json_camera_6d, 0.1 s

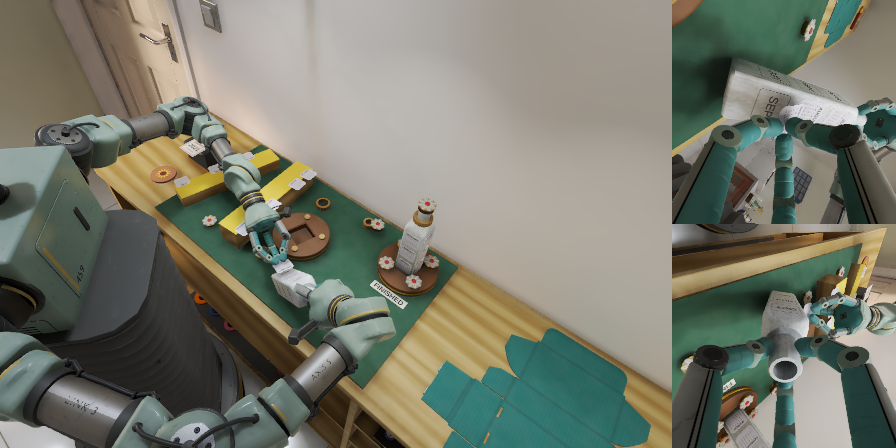R -51 152 801, -41 -1 91, -2 -100 -2, 23, tips 0 -19 146, 16 11 146, -17 11 146. L -145 88 956, 43 89 -16, 85 -46 -26, 5, tips 0 10 145, 8 -5 145, -10 -6 145. Base. Camera 898, 4 -66 -75
{"right": {"position": [-0.051, 0.152, 0.801], "rotation": [-0.910, 0.023, -0.413, -0.018, -1.000, -0.016], "gripper": 0.023, "thumb": [0.000, -0.019, 0.146], "index": [0.016, 0.011, 0.146], "middle": [-0.017, 0.011, 0.146]}, "left": {"position": [-0.145, 0.088, 0.956], "rotation": [0.310, 0.026, 0.950, 0.848, -0.460, -0.264], "gripper": 0.005, "thumb": [0.000, 0.010, 0.145], "index": [0.008, -0.005, 0.145], "middle": [-0.010, -0.006, 0.145]}, "base": [0.000, 0.000, 0.000]}

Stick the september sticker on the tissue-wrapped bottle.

{"right": {"position": [-0.051, 0.152, 0.802], "rotation": [-0.910, 0.023, -0.415, -0.018, -1.000, -0.015], "gripper": 0.008, "thumb": [0.002, 0.000, 0.136], "index": [-0.008, -0.004, 0.130], "middle": [0.008, 0.000, 0.132]}, "left": {"position": [-0.145, 0.098, 0.965], "rotation": [0.270, -0.074, 0.960, 0.878, -0.391, -0.277], "gripper": 0.004, "thumb": [0.000, 0.010, 0.145], "index": [0.008, -0.004, 0.144], "middle": [-0.010, -0.006, 0.145]}, "base": [0.000, 0.000, 0.000]}
